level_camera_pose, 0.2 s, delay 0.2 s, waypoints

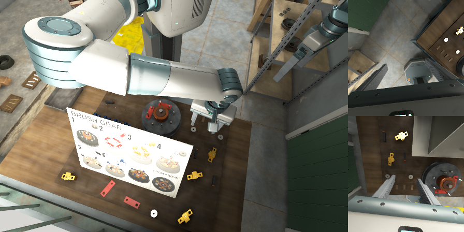R 134 579 235, 0 100 0, -92 0 39, 73. L 460 471 423, 0 100 0, -85 0 -53, 128. Base. Camera 746, 3 90 43, 100 -3 0
R534645309500600500408500539073 L615618356500600500415500447128 B500500500

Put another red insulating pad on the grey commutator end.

R542639276500600500405500531073 B500499500
